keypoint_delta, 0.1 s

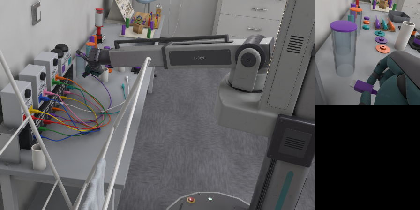R -289 818 1740, -46 87 18, 37 0 93, 0, tips 18 35 104, 19 60 104, 7 33 70, -8 28 63, -17 31 56. Base. Camera 874, 5 48 88, 99 -10 0

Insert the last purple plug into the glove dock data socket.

R511458476499499493497499494t501508495i502490494m500500500r500500499l500500501
